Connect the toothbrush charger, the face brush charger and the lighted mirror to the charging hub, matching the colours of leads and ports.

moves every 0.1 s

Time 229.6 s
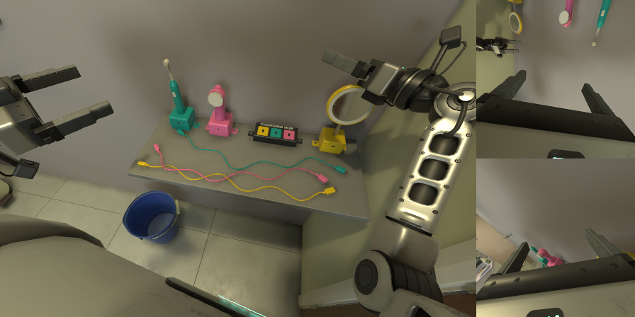C552 R553556359445507583579538549110e556590259 L439550325569507572429491570110e411589228

hold
B500500504
B499500513
B498500526
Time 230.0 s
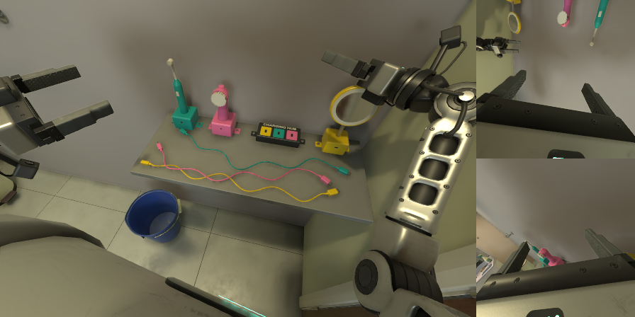C552 R553556359445507583579538549110e557590258 L439550325569507572429491570110e411589229

R499500500 L499500499 B496500540
R498500500 B495500551
B495500560
L499500500 B495499568
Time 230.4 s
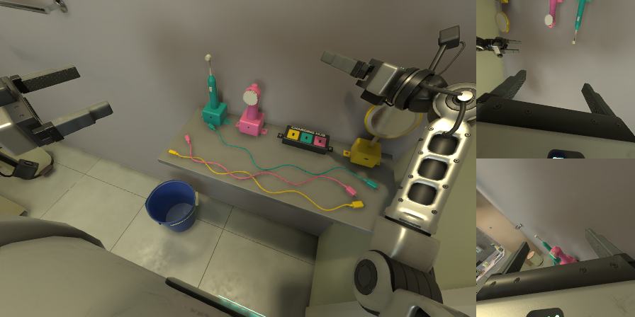C552 R553556360445507583579538549110e557590257 L439550324569507572429491570110e412589231

R500500501 B494499573
B493500576
B493500576
B494500574
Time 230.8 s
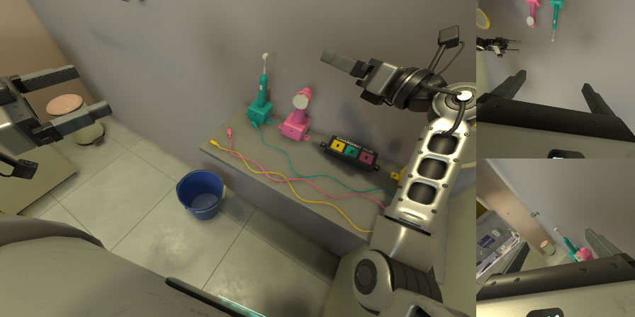C552 R553556360445507583579538549110e557590257 L439550324569507572429491570110e412589231

B494499569
B495499561
B496500552
B497500542
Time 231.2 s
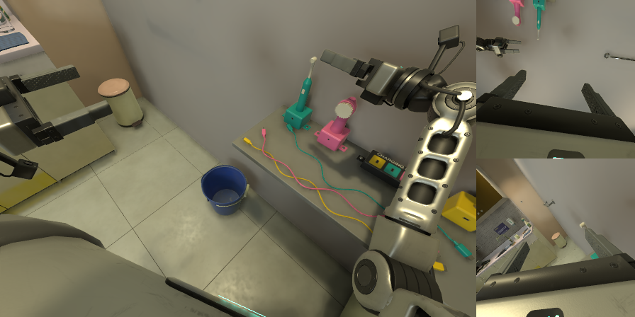C552 R553555360445507583579538549110e557590258 L439550324569507572429491570110e412589230

B497500530
R501500499 L501500500 B498500517
R502500499 L502500500
hold
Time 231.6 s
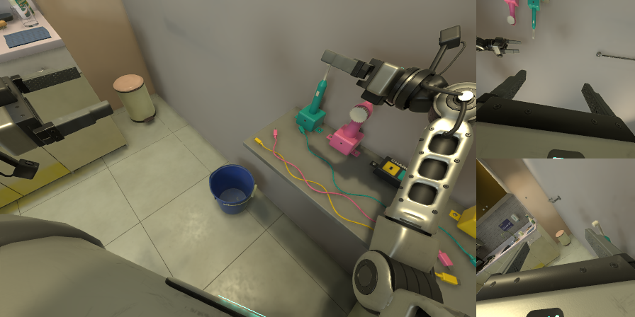C552 R553556360445507583579538548110e556590259 L439550325569507572429491570110e411589228

R501500500
hold
hold
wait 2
R500499500
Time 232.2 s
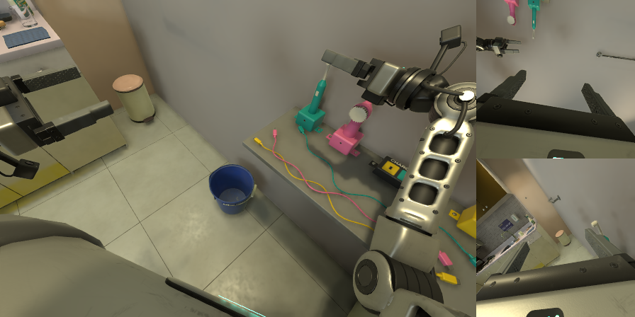C552 R553555359445507583579538549110e556590259 L439550325569507572429491570110e411589228

R499495500501500502500
R498488501502500505500e503500500
R497482501504501507500e506500499
R497476501505501509500e507500499
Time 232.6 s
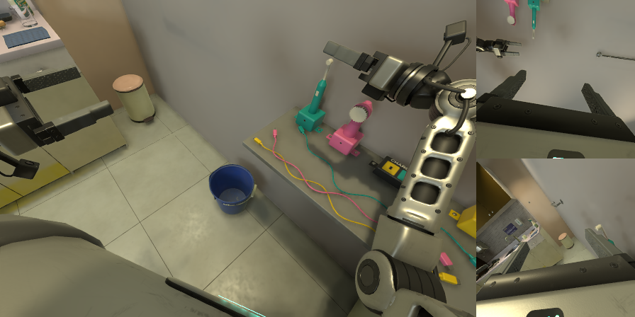C552 R552551360446501584577541549110e558590259 L439550325569507572429491570110e411589228

R495471499505500512500e508499500
R494466498506499516500e510499500
R493461496506498519500e511499499
R493458494506497521500e512499499
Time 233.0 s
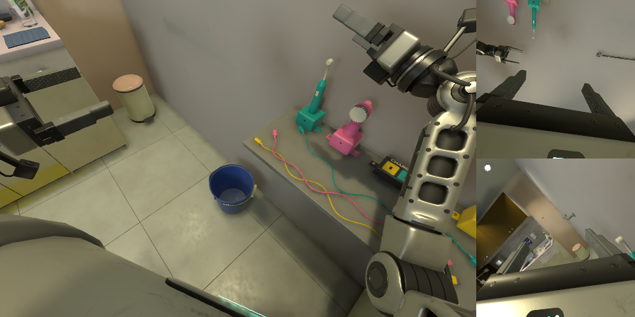C552 R550536359447482583566553554110e562589259 L439550325569507572429491570110e411589228

R492457491506495524500e513499499
R493457489505493527500e515498498
R494458486503490530500e516497498
R496461485501488533500e517497498
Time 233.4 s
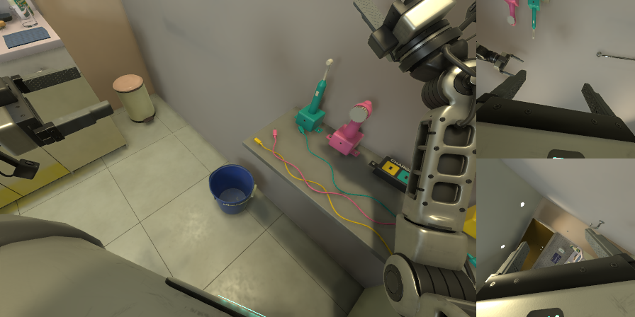C552 R547518354451456575534570563110e568588258 L439550325569507572429491570110e411589228

R498466485499486535500e518497497
R500470486497485537500e518496497
R502477489495483538500e518495497
R503483491493483538500e517495498
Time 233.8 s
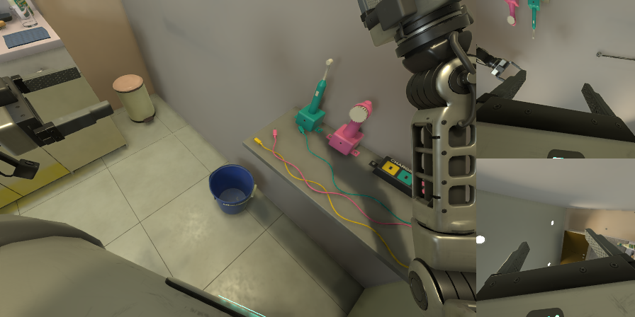C552 R546505349464436568479577561110e576586257 L439550325569507572429491570110e411589228

R503490494491484537500e515495498
R500495494491484536500e514494499
R497503497489486534500e513493500
R495510498487488532500e512492501
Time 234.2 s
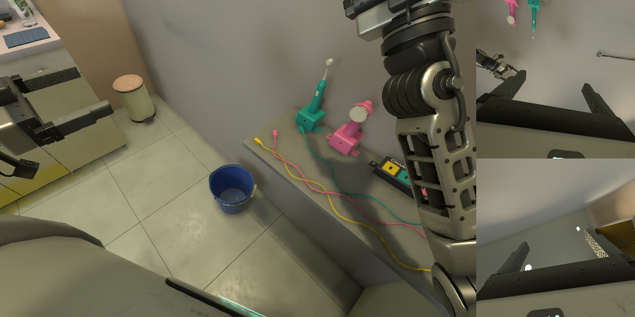C552 R546503346484433572429559539110e583584256 L439550325569507572429491570110e411589228

R493517499485490530500e512492501
R492526500484492528500e512492501
R492534500482493526500e512492501
R493542499479495524500e511492500
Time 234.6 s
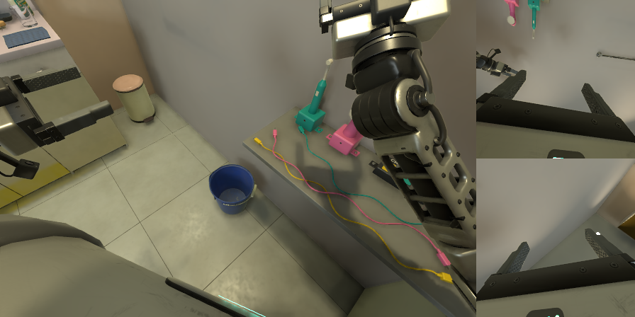C552 R543514346499449586406529517110e587580257 L439550325569507572429491570110e411589228

R494548497478497522500e511492500
R495552494477500519500e510492500
R497555491477502516500e510492500
R498555487477503514500e509492500
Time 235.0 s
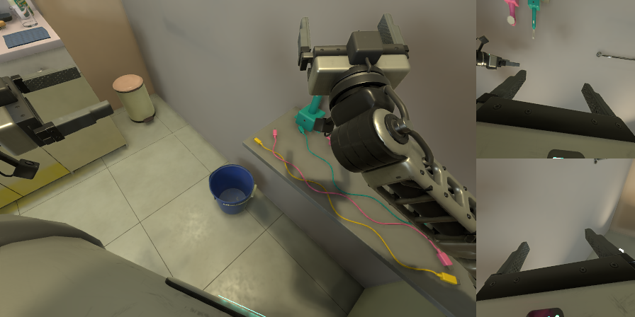C552 R541536343509481598401505510110e592577257 L439550325569507572429491570110e411589228

R501555483478505512500e509493500
R503552479479506509500e508493500
R506548477480507507500e507494500
R508543477482508505500e506494500
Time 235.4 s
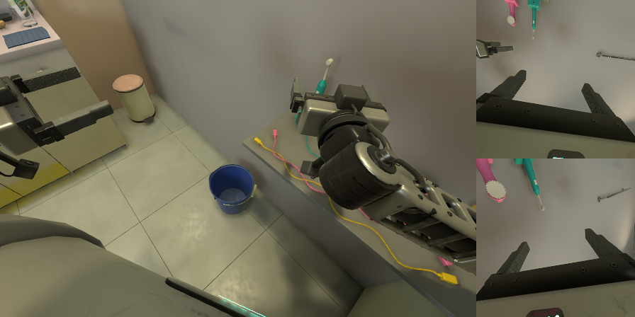C552 R542558334517514597402494518110e596574256 L439550325569507572429491570110e411589228

R508538477484507503500e505495499
R508532477486507501500e505495500
R509526479488506500500e504496500
R508520482490505500500e503497500
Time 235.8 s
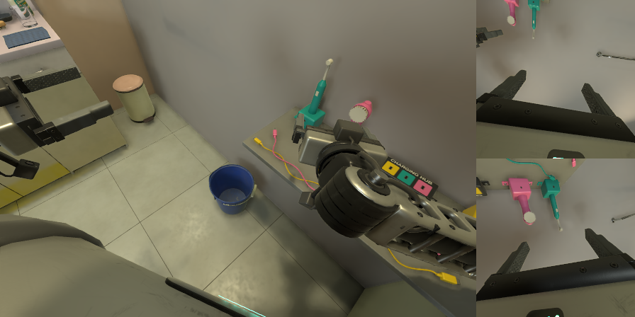C552 R546572325526534590404497529110e598572256 L439550325569507572429491570110e411589228

R506516485492505500500e502498500
R505511490495504500500e501498500
R502506494497502500500
R501502498
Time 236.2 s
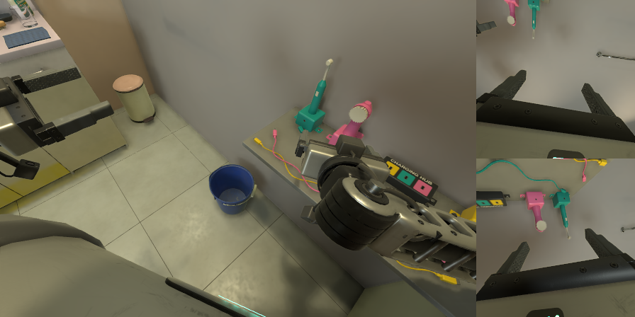C552 R548578320531542585406500535110e598572256 L439550325569507572429491570110e412589228

hold
hold
Re498505497
Re493516491
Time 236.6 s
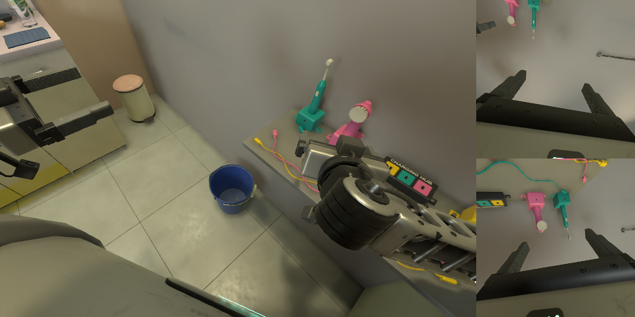C552 R548578320531542585406500535110e598573255 L439550325569507572429491570110e412589228

Re488525485
Re484528482
Re482527481
Re480526481
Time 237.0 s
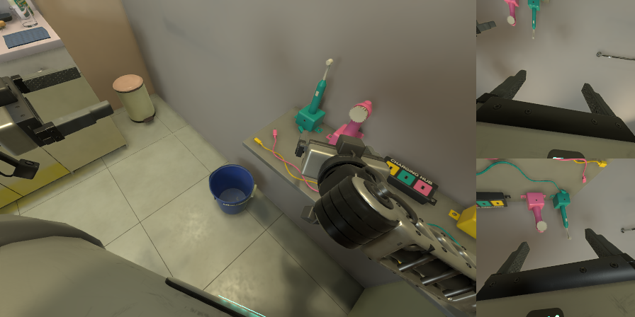C552 R548578320531542585406500534110e592584248 L439550325569507572429490570110e411589228

Re477525480
Re475524480
Re474522481
Re481514487
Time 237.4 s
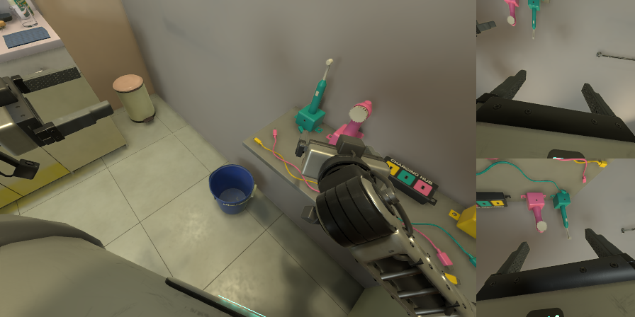C552 R548578320531542585406500534110e581594240 L439550325569507572429491570110e411589228

hold
hold
hold
R500500500 B501500502
B506500509
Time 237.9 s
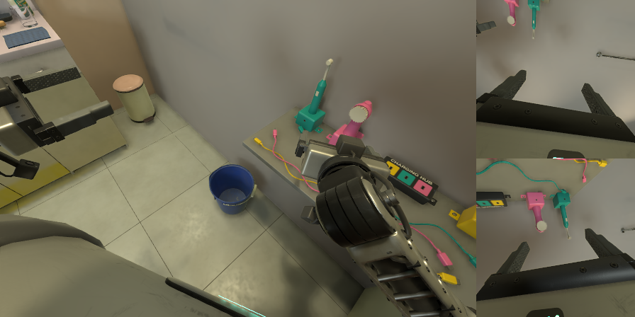C552 R548578320531542585406500535110e579595238 L439550325569507572429491570110e411589228

B513500520
B521501532
B528501543
L499500500 B534501552
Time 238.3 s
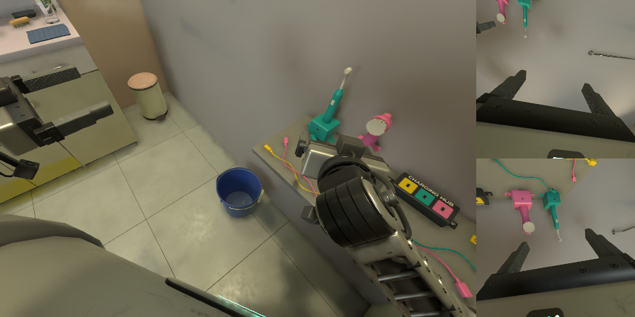C552 R548578320531542585406500534110e579595239 L439550325569507572429491570110e412589228

R499500501 B539502560
B543503567
L499501501 B547503573
B549503577
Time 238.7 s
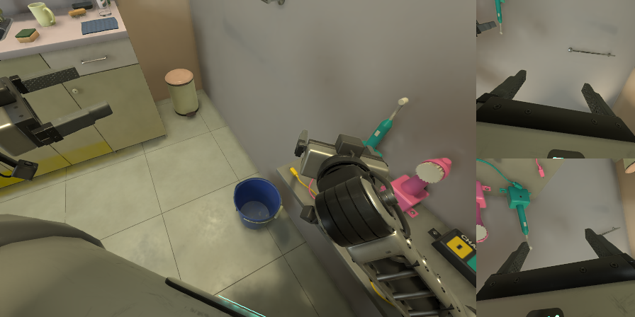C552 R547578320531542585406500535110e579595239 L439550324569507572429491570110e412589228

R500501500500499500500 B550504578
B550504578
B549504577
B547503574
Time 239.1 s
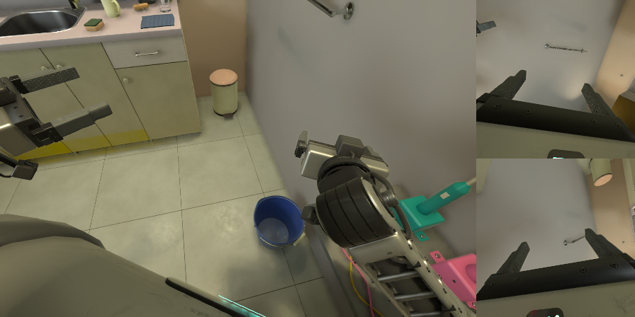C552 R547578320531542585406500534110e579595238 L439550324569507572429491570110e411589228

B544503568
B539502561
B534502554
R500499499 B528501545
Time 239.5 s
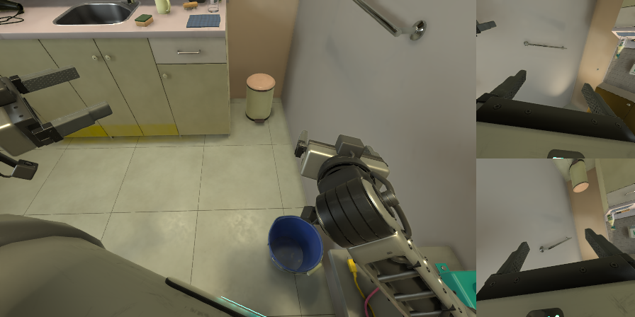C552 R547578320531542585406500534110e579595238 L439550324569507572429491570110e411589228

B522501534
L501500500 B515501523
B508500512
R501500499500501500500 B502500502
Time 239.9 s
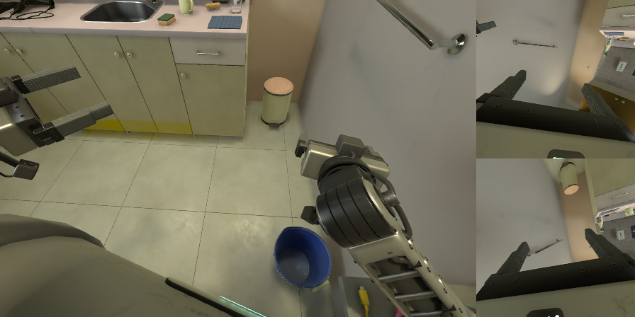C552 R548578320531542585406500534110e579595238 L439550324569507572429491570110e412589228

L501499499 B499500493
B498500486
B498500481
B497500475
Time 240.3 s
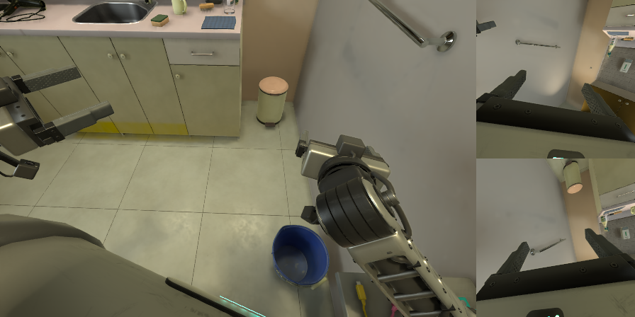C552 R548578320531542585406500535110e579595238 L439550324569507572429491570110e411589228

B497500469
R500499499 L500500500 B496500462
B496500457
R501500500 B495500452
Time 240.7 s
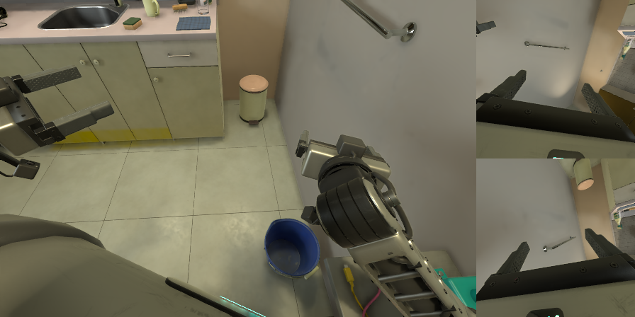C552 R548578319531542585406500535110e579595238 L439550325569507572429491570110e411589228

L500500500 B494500446
B494500441
L501500500 B493501437
B493501433
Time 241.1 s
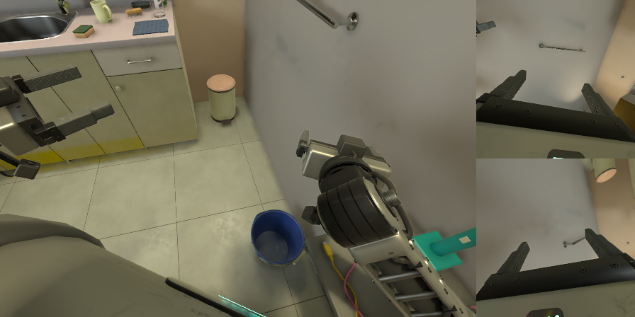C552 R548578320531542585406500535110e579595238 L439550325569507572429491570110e411589228

B493500429
B492500426
R501500500 B492501423
B491501420
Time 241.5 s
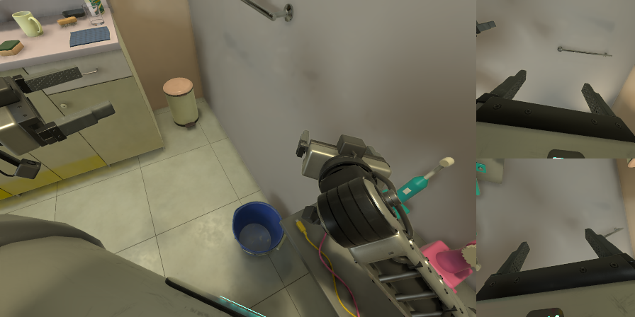C552 R548578320531542585406500534110e579595238 L439550325569507572429491570110e411589228

B491501418
B491500416
B491501415
B491501415
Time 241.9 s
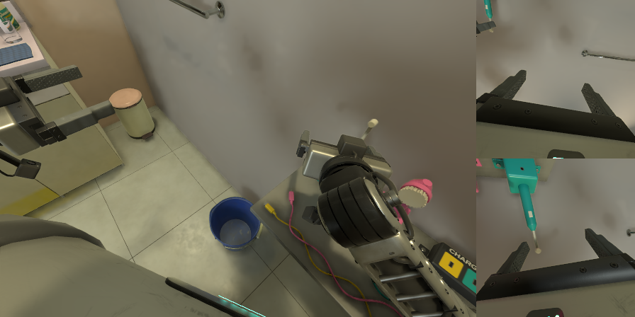C552 R548578319531542585406500534110e579595238 L439550325569507572429491570110e411589228

B491501415
L500500500 B491500415
B491500415
B492501417
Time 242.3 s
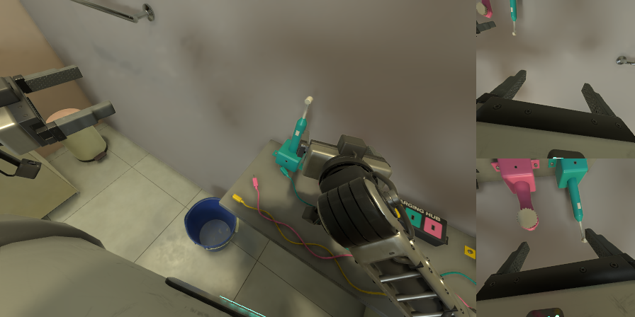C552 R548578319531542585406500534110e579595238 L440550325569507572429491570110e411589228

B492501419
B492501421
B492501424
B492500427
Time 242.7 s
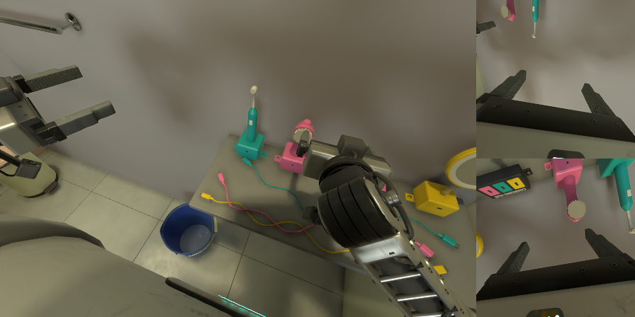C552 R548578319531542585406500534110e579595238 L440550325569507572429491570110e411589228

L499500500 B492500430
B493500434
B494501439
B494501444
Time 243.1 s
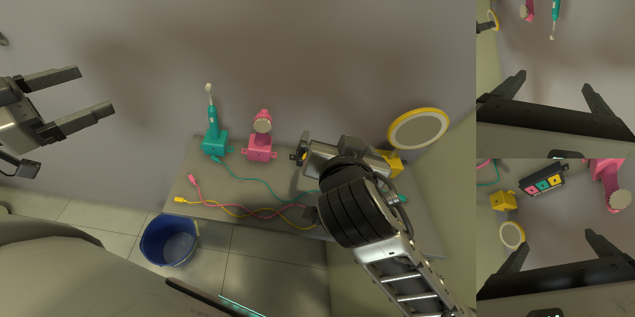C552 R548578319531542585406500534110e579595238 L439550325569507572429491570110e411589228

B494500448
B495500453
R500500500 B496500459
L499500500 B497500465
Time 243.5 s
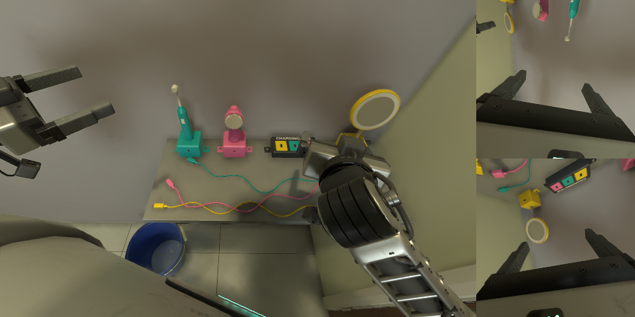C552 R548578319531542585406500534110e579595238 L439550325569507572429491570110e411589228

R499500500 B497500471
B497500477
R499500500 B498500484
L499500500 B499500490
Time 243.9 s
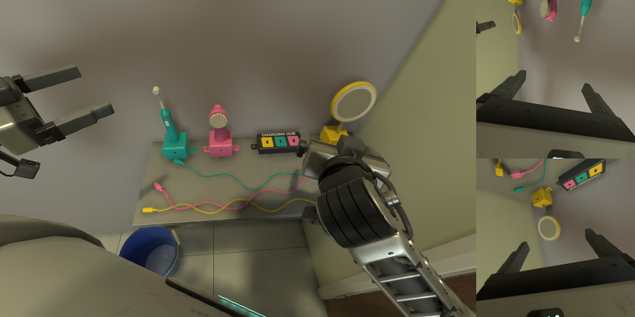C552 R548578319531542585406500535110e579595238 L439550325569507572429491570110e411589228

L499501500
hold
hold
hold
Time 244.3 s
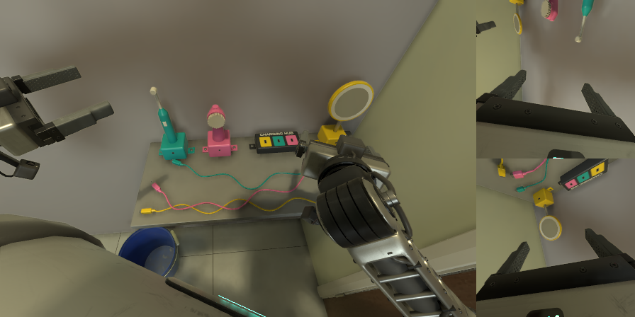C552 R548578319531542585406500535110e579595238 L439550325569507572429491570110e412589228

R508506504498506504460 L504509502499503507460
R516512509496512508460 L508519504497506513460
R520516511495515509460 L509523505496508516460
R521516511495516509500 L509523504497508517460
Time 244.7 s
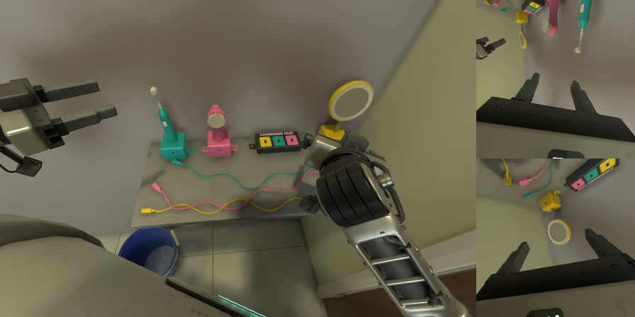C552 R553582323539549578412494548110e576596240 L442557326572520566436483575062e406586230

R521516511495516510500 L509523504497507517460
R520516511495516510500 L508523505496507516485
R519516511495516509460 L508524505496508516500
R519516510495516509460 L508524504497508517500
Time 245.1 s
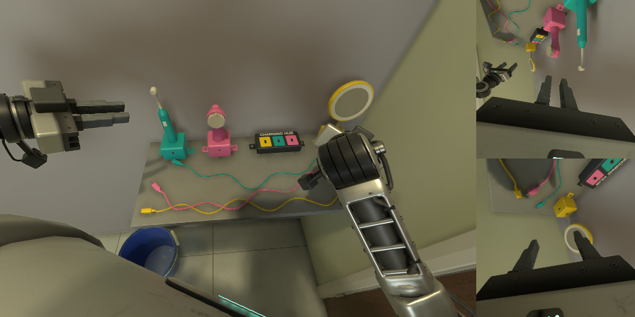C552 R562589328548561563428487568055e569596244 L445567328572541556451473583017e397581236

R519516510495516510473 L507523504497507517500
R519516510495516510500e492494515 L507522504496507516500
R518515510495516510500 L507522504496507516500
R518515510495516509500 L507522505497507517500
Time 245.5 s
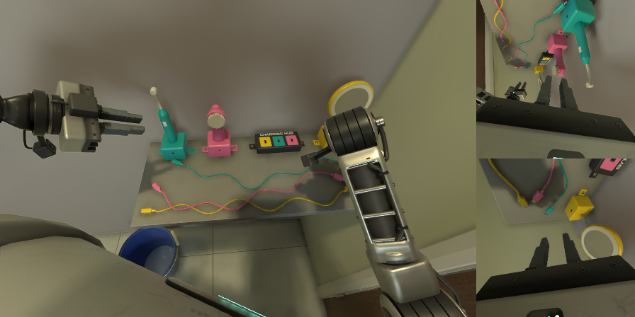C552 R570596332552573545449484585028e565594250 L449577330565561546468467589017e389574244

R518516510495515509500 L507522505497508517500
R518516511495515510500 L507522504496508516500
R518515511495516510500 L506522504496507516500
R517515510495516509500 L506522504497507516500
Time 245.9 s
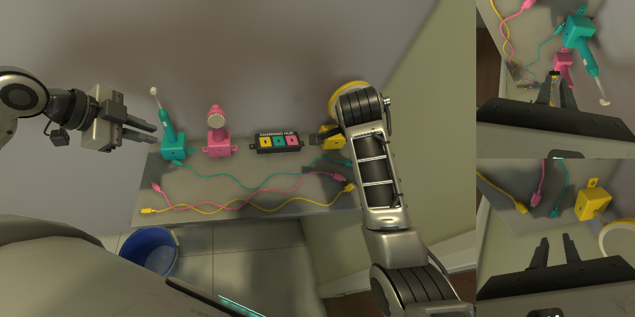C552 R578603337549583527473485595028e562589258 L452587332552578535487467593017e383565257

R517515510495516509500 L506522504497508516500
R516514510496515509500 L506520504497508516500
R513512508497512508500 L505516504497506513500
R510510506497509506500 L504512503498504510500
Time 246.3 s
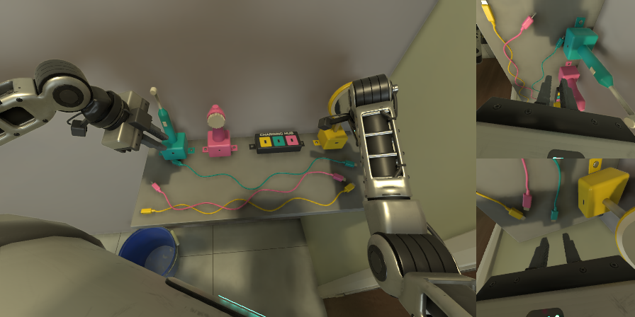C552 R585609341542590511496490599028e561583266 L454595334536590526505470595017e380551272

R508508505498508505500 L505511502498504508500e501471527
R507508505498509505500 L501512502498504508500
R506511504497510506500 L499514503498504510500e511518515
R505513503496511507500 L502516503497505513500e519542516
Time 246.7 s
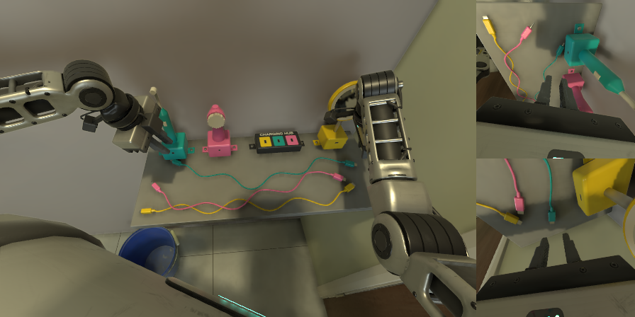C552 R588613343535594502511494599028e562577272 L454600335524594522514474596017e382546282

R503514502497511506500 L506517504497507514500e526545520
R501513500498509505500 L506519505497508515500
R499509499498506504500 L506520505496508516500
L505519505497508517500
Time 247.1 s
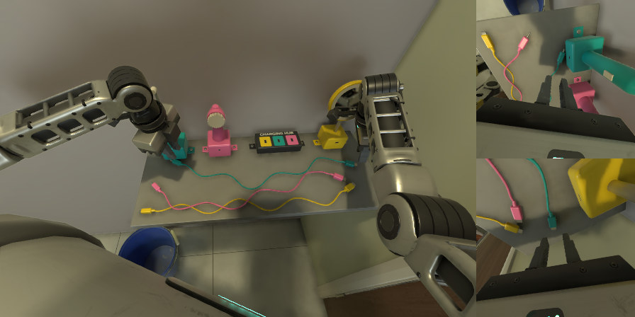C552 R589618343527596493524500597028e563571276 L457608337505599515529484594017e394563291

L503519505497507516500
L501520504497507516500
L499517504497506514500
L499513503498505510500
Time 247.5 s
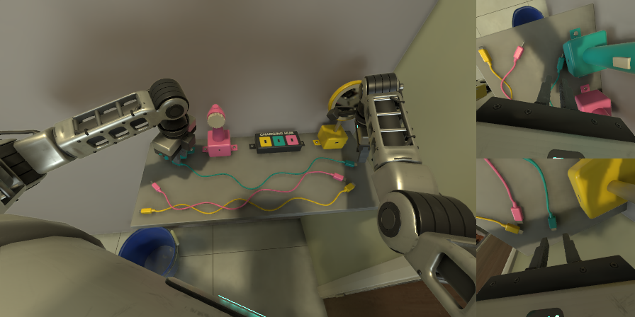C552 R589618343527596493525500597028e563571276 L457617339483598511541497591017e404570297

L499508502499503506500
hold
hold
hold
hold
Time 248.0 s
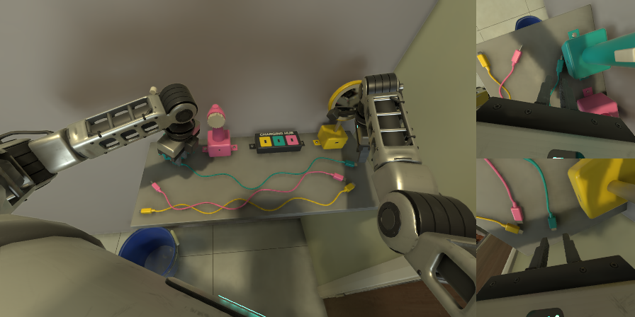C552 R589618343527596493524500597028e563571276 L457619339478597510544500590017e407571298

R500507499500502500500 L499507502500498499500
R500515499500505500500 L499514505500496499500
R500520499500505500500 L499518505500496499500
R500519499501504500500 L499519504500497499500
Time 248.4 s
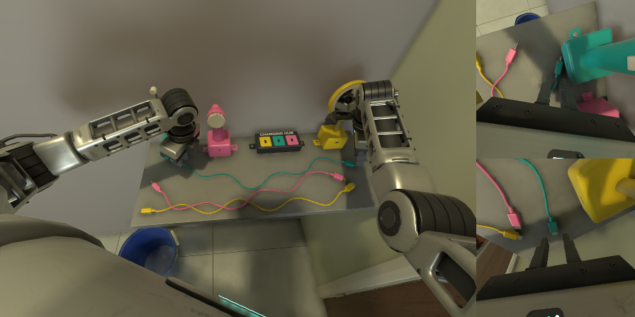C552 R589624343526596492529500596028e562571276 L457623341479597509540500592017e407573298

R500516499 L499517502
R500513500500501500500 L500512500
R500507501 L500507500
hold
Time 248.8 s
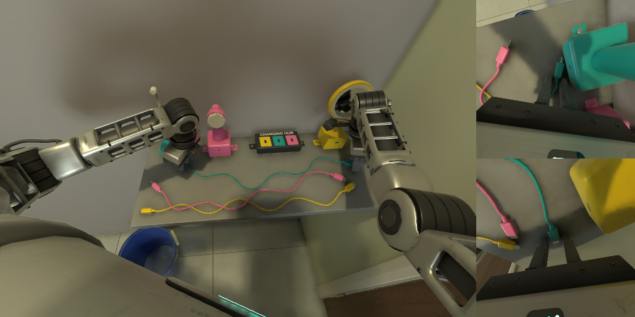C552 R589629342526596491532500595028e563570276 L457629341479597509538500592017e408574297

hold
R499501500500500500472 L500500500500500500483
hold
hold
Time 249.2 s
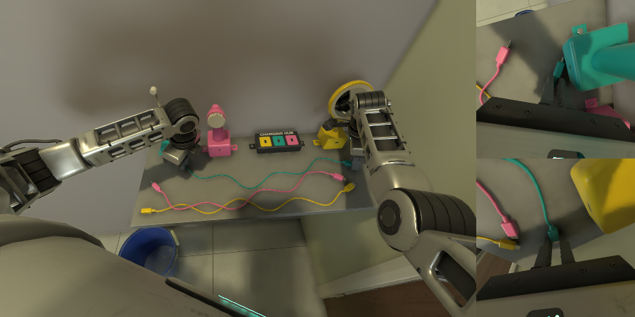C552 R589629342526596491532500595015e562571276 L457629341479597509539500592005e408574297

hold
hold
hold
L498500493
L496500486
